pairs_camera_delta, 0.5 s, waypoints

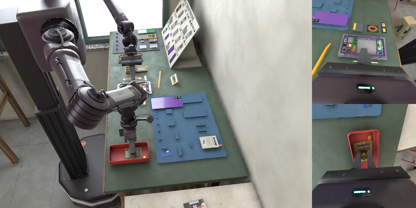R -101 190 1084, 6 88 48, 9 47 -88, 16. L -126 -144 1384, 9 99 -8, -99 9 -5, 0. Base. Camera 947, -2 -69 -72

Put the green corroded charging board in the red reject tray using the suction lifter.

R: position x=-1 y=-11 z=-10 rotation rx=-4.3 ry=+0.3 rz=-0.1 grip=-16 | L: position x=+0 y=+1 z=-1 rotation rx=+0.1 ry=+0.0 rz=+0.0 grip=+1 | base forward=+0 left=+0 turn_left=+0.0
